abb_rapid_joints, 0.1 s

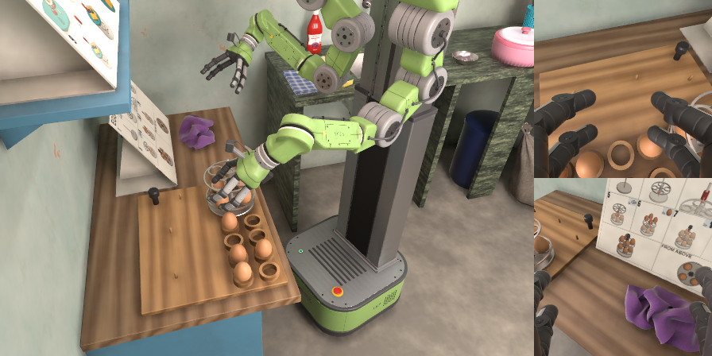R joints 70 -51 59 110 102 -126 72, 359 -347 231, 81 21 -55, 25 -97 0, 126, tips 18 -74 147, 18 74 147, -18 74 147, -18 -74 147. L joints 6 -20 71 63 57 -93 79, 617 134 203, 59 -42 -69, -58 -81 0, 49, tips 18 33 147, 18 -33 147, -18 -32 146, -18 32 147. Torso joints 754. Base. Camera 930 852 884, -41 -65 -63, -84 54 -1
T_ROB_R: MoveAbsJ [69.9,-51.2,59.5,110.4,102.3,-125.6,71.5], vmax, fine, tool0;
T_ROB_R: g_MoveTo 126.1;
T_ROB_R: Set_thumb [18.4,-73.8,146.7];
T_ROB_R: Set_index [18.4,73.6,146.7];
T_ROB_R: Set_middle [-18.4,73.6,146.7];
T_ROB_R: Set_ring [-18.4,-73.6,146.7];
T_ROB_L: MoveAbsJ [6.2,-19.8,71.2,62.9,57.4,-93.2,79.5], vmax, fine, tool0;
T_ROB_L: g_MoveTo 49.2;
T_ROB_L: Set_thumb [18.4,32.6,146.8];
T_ROB_L: Set_index [18.4,-32.7,146.6];
T_ROB_L: Set_middle [-18.4,-32.3,146.4];
T_ROB_L: Set_ring [-18.4,32.3,146.5];
Set_torso [754.0];
Set_base [0.0,0.0,0.0];

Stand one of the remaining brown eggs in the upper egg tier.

T_ROB_R: MoveAbsJ [69.9,-51.2,59.5,110.5,102.2,-125.5,71.5], vmax, fine, tool0;
T_ROB_L: MoveAbsJ [12.7,-20.9,68.4,62.0,64.8,-95.5,68.9], vmax, fine, tool0;
T_ROB_L: g_MoveTo 49.0;
T_ROB_L: Set_thumb [18.4,32.7,146.8];
T_ROB_L: Set_index [18.4,-32.8,146.6];
T_ROB_L: Set_ring [-18.4,32.7,146.5];
